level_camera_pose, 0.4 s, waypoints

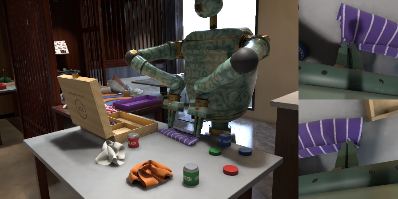R 91 395 1232, -19 97 -15, -62 0 79, 2. L 203 396 1096, -19 97 -16, -62 1 79, 6. Base. Camera 437, -1 21 98, 100 5 0
R523599558481597485438500579002 L551599524481597484438501579006 B500500500

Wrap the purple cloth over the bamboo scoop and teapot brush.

R523601558481597486438499579004 L551601524482597484438502579005
